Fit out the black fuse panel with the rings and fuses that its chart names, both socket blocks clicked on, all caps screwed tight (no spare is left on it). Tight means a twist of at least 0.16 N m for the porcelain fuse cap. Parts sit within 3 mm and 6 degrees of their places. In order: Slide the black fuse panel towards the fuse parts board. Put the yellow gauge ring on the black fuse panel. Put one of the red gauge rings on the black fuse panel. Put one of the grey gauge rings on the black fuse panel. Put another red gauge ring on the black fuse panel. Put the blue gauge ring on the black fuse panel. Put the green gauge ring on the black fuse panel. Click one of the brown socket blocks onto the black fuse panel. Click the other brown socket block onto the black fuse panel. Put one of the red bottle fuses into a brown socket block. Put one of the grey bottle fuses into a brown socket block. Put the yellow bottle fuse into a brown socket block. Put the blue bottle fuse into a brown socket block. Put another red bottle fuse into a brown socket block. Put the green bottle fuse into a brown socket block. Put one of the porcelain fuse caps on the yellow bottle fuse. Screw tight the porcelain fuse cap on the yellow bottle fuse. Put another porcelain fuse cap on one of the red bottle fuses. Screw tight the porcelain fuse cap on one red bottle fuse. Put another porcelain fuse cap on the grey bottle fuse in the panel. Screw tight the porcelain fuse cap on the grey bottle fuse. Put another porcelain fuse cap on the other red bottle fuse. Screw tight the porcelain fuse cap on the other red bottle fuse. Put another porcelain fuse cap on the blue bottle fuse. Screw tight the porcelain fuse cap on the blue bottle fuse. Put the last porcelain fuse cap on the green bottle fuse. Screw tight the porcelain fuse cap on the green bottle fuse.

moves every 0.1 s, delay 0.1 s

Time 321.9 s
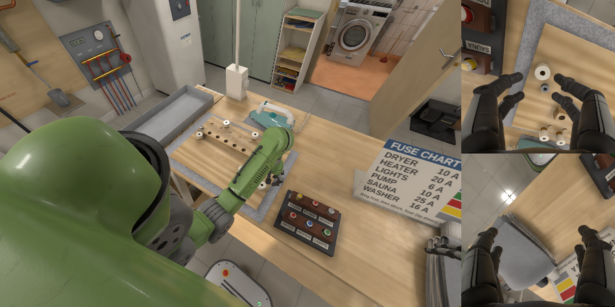C553 R650639257500600501469499595126t518426647i518574647m482574647r482426647e583602227 L536666346501600503403501524049t518533646i518467647m482468646r482533646e488633290 E537553

L456500537499486501500
L456501537499487501500
L463508530499489501500
L477517518499491501500
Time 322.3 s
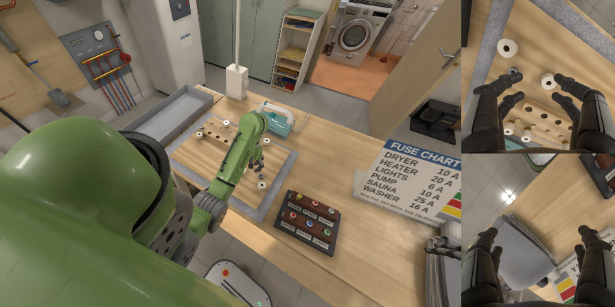C553 R650639257500600501469499595126t518426647i518574647m482574647r482426647e583602227 L518666361501600500400501505049t518533646i518467647m482468646r482533646e484631296 E537553

L489519507500494501500
L496511502
hold
hold
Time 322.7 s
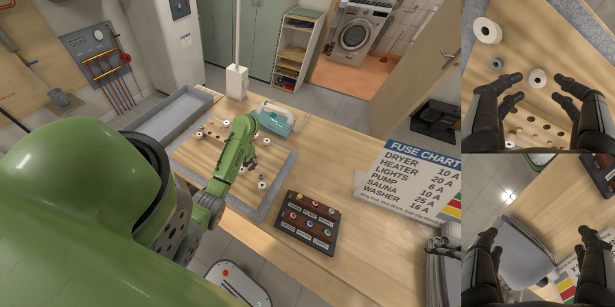C553 R650639257500600500469500595126t518426647i518574647m482574647r482426647e583601226 L513672364500600499400500498049t518533646i518467647m482468646r482533646e483634298 E537553

hold
hold
L500510499t500498500i500503500m500502500r500498500
L500520499t500493500i500508500m500508500r500492500
